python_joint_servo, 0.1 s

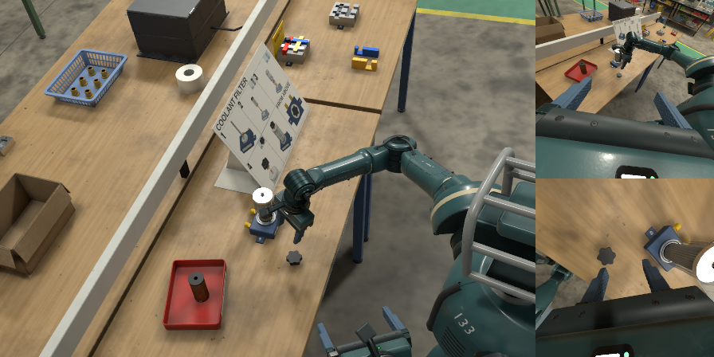R joints 48 62 -44 105 -115 95 -10, 472 -360 108, 19 -6 -98, 66 -73 17, 60. L joints 68 39 -13 134 -78 85 16, 318 82 435, 28 -85 -44, -96 -29 -3, 110. Torso joints 424. Base. Camera 355 577 1390, 11 -66 -75, -99 -6 -9
right.servo_j([0.845, 1.081, -0.765, 1.834, -2.000, 1.656, -0.178])
right.gripper.move(0.060)
left.servo_j([1.179, 0.683, -0.226, 2.331, -1.357, 1.487, 0.271])
left.gripper.move(0.110)
torso.move(0.424)
base.move(0.000, 0.000, 0.000)

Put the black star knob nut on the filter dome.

right.servo_j([0.870, 0.997, -0.842, 1.738, -1.942, 1.708, -0.480])
